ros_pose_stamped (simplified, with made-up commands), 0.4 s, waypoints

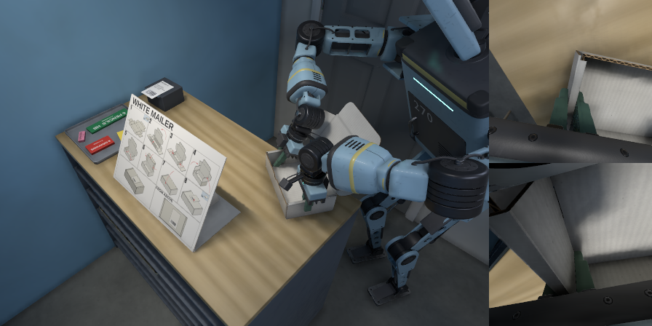R 555 -139 19, 44 -9 -90, 5 100 -8, 13. L 540 88 48, 0 -1 -100, -7 -100 1, 9. Base. Camera 863 635 836, -17 -69 -71, -97 26 -2
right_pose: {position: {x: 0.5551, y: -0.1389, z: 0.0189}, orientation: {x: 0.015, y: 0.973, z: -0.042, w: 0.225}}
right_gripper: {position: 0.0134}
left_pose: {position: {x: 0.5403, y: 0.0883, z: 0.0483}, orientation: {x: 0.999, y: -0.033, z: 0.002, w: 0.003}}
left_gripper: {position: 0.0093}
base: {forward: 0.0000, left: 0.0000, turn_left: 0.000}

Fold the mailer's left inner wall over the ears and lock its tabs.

right_pose: {position: {x: 0.5572, y: -0.1401, z: 0.0162}, orientation: {x: 0.018, y: 0.967, z: -0.056, w: 0.247}}
right_gripper: {position: 0.0344}
left_pose: {position: {x: 0.5410, y: 0.0886, z: 0.0483}, orientation: {x: 0.999, y: -0.042, z: 0.002, w: 0.003}}
left_gripper: {position: 0.0003}
base: {forward: 0.0001, left: -0.0004, turn_left: 0.000}
